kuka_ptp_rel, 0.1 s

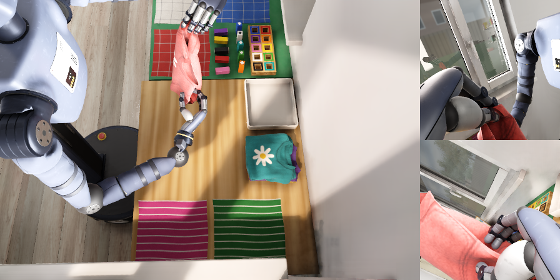R joints 7 16 -32 87 131 -44 -11, 440 46 977, -30 92 26, 95 31 0, 29, tips 15 25 124, 20 69 124, 4 68 124, -13 76 123, -28 74 109. L joints 68 22 -30 75 131 -108 -34, 451 94 1264, -54 -35 -77, 26 80 -54, 0, tips 13 -44 125, 23 -52 126, 2 -52 127, -13 -47 122, -28 -49 109. Torso joints 775. Base. Camera 487 -534 1985, 2 37 -93, 100 -3 1

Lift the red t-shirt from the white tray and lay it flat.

R: GRIP(43.0)
R: SET_thumb({thumb_x -0.4, thumb_y 3.1, thumb_z 0.6})
R: SET_index({index_x 1.1, index_y -4.5, index_z 1.1})
R: SET_middle({middle_x 0.0, middle_y 1.2, middle_z -0.6})
R: SET_ring({ring_x 0.1, ring_y -1.3, ring_z -0.2})
